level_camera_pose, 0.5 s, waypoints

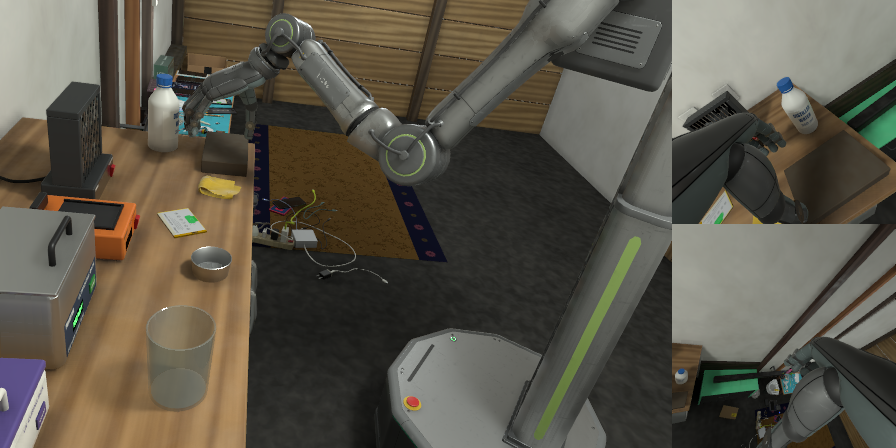R 52 -360 1465, 0 100 0, -87 0 50, 114, tips 18 -13 147, 25 124 148, 5 125 149, -15 125 145, -33 123 122. L -158 470 1143, -1 100 9, 100 0 5, 91, tips 18 -3 148, 25 -111 150, 5 -112 149, -15 -113 145, -33 -115 126. Camera 1365, 8 50 86, 99 -17 0
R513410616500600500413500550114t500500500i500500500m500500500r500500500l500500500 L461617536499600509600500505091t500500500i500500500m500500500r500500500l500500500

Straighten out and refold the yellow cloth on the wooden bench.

L460617521500600505600500500055t500482500i500520500m500521500r500521500l500518504
